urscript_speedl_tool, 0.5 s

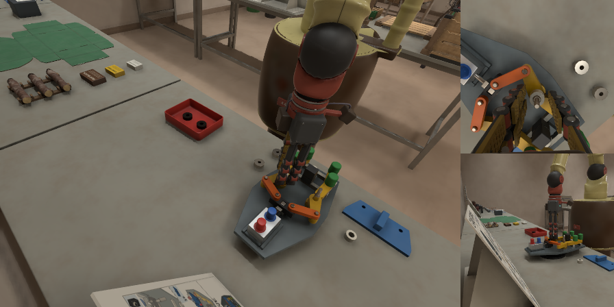R 161 414 378, 0 100 0, -3 0 100, 36. Base. Camera 504, 6 70 71, 100 -8 0

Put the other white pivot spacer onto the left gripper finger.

speedl(in_tool([-0.001, -0.001, -0.075, 0.00, 0.00, 0.00]), a=5)
rq_move(186)
set_base([0.000, 0.000, 0.000])
